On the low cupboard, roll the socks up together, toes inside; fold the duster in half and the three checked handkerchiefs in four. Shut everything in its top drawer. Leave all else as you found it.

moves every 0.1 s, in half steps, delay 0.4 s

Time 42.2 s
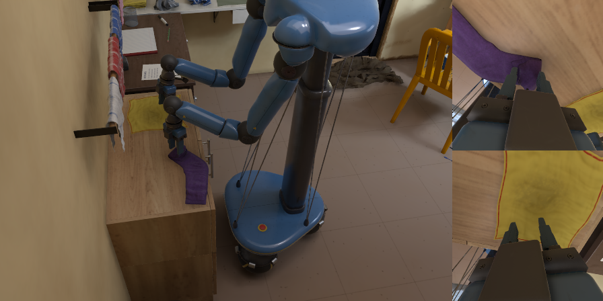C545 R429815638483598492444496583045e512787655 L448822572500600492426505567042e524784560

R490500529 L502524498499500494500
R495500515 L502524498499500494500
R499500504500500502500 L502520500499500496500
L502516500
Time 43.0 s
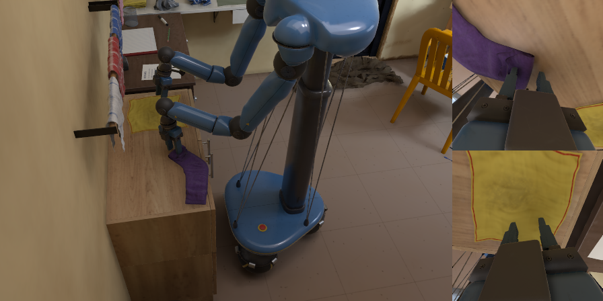C545 R424815653481598493450496586045e510787658 L447829577511599492421514559042e517781563

hold
hold
hold
hold
L502504498502502500492
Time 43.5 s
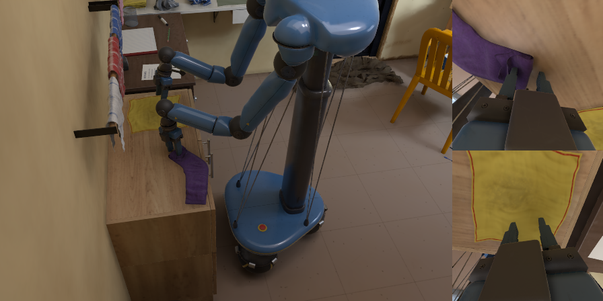C545 R424815652480598493450496586045e510787658 L447832577511599491421514559042e517781563

L505504497502502500484
L507504495500502498500
L509504494497500495476
L507504495495500495500
L507504495495500493491
L507504493494500491491
L507504495494500491495
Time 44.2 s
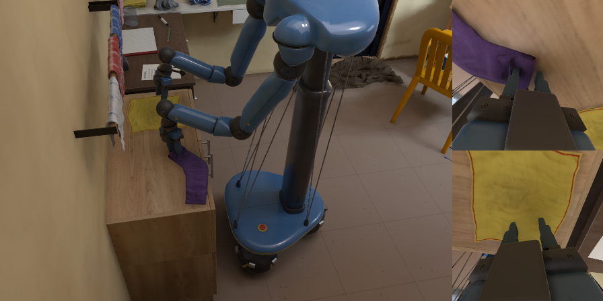C545 R424815652480598493450496586045e510787658 L448832576512599491422515560028e518782562

L509504496495500493495
L507504493
hold
L505504497
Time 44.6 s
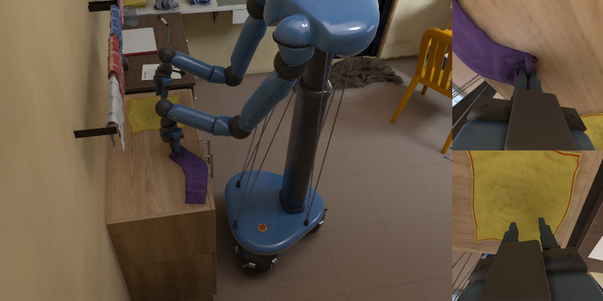C545 R424815652480598493450496586045e510787658 L449832575517598487422521559010e516781563

hold
hold
hold
L505498497508500510500
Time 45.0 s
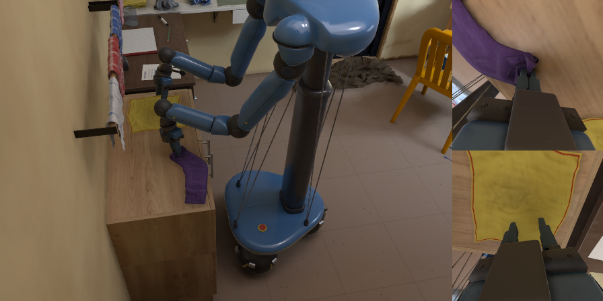C545 R424815652480598493450496586045e510787658 L450831575520597485423525559006e515780563

L505490497515500519500
R500498500 L507488495518500524500
L507486495518500524500
L505484495518500524500
L505484497518500524500
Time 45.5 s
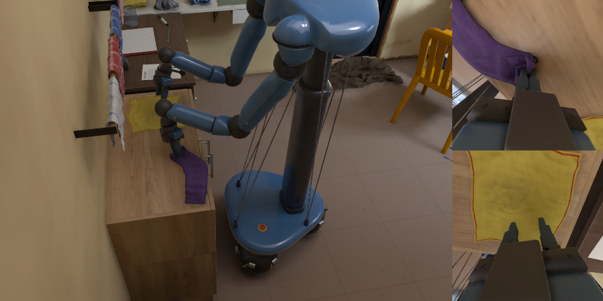C545 R424815652480598493450496586045e510787658 L450831574517598488422521559006e517781563

L507484495518500524500
L507484495518500524500
L507484493518500524500
L507484493518500524500
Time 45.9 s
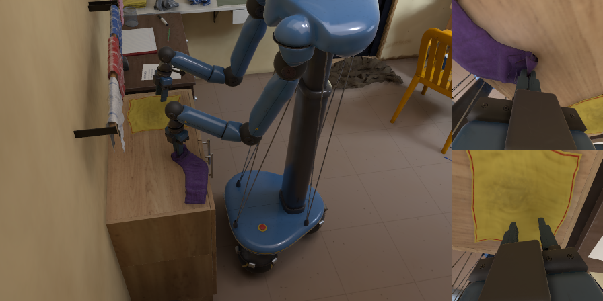C545 R424815652480598493450496586045e510787658 L451829574501600499421502561006e529786558

L509488494518500524500
L509492494518500522500
L512496492516500521500
L514500490516500521500
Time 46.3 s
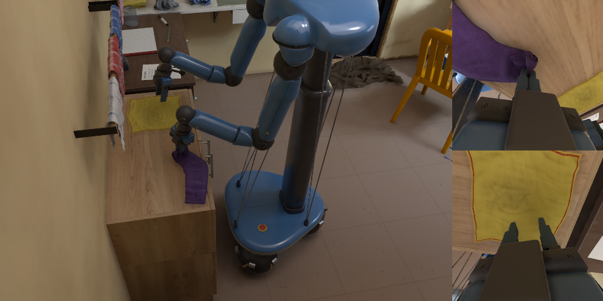C545 R424815652480598493450496586045e510787658 L453825572481597515423476559006e540789555

L516504489516500521500
L517506487516500521500
L517508487515500519500
L515510487511498516500
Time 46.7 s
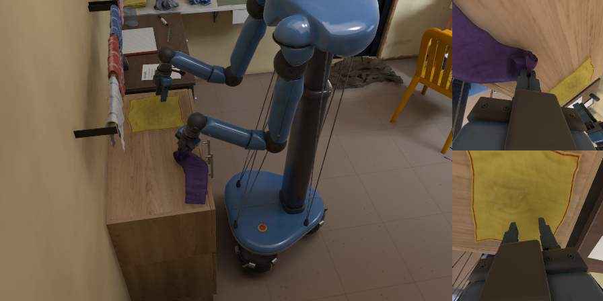C545 R424815652480598493450496586045e510787658 L455823571467591526428458555006e553790553

L514512488508498512500
L516514489507500507500
L516516489505500507500
L514516490505500507500
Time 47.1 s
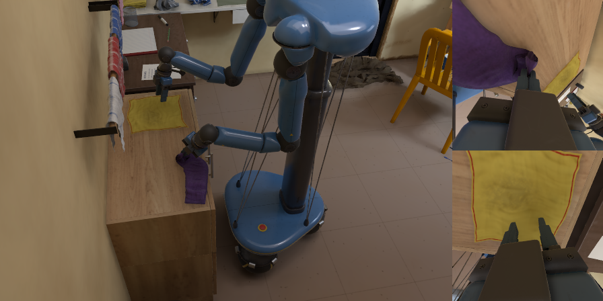C545 R424815652480598493450496586045e510787658 L459824568452579538437439548006e565790554

L509510494
hold
hold
hold
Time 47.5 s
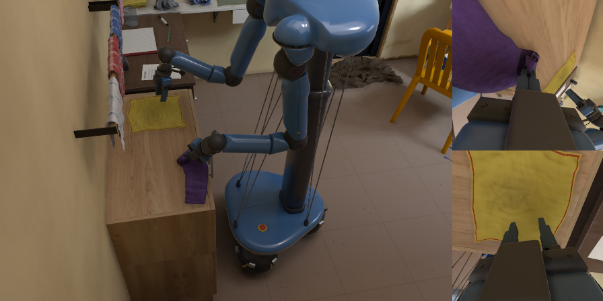C545 R424815652480598493450496586045e510787658 L461826566446574541441432545006e572789556

L500500500
hold
L500500500500500500520
hold
hold
